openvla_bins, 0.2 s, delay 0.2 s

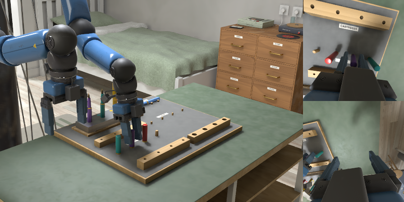R -224 59 1105, -2 93 36, -68 25 -69, 94. L -59 120 1353, 13 97 22, -68 25 -69, 34. Base. Camera 1474, 3 -93 -36

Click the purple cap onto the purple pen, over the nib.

128 128 128 128 128 128 255 128 128 128 127 128 129 0 128 128 128
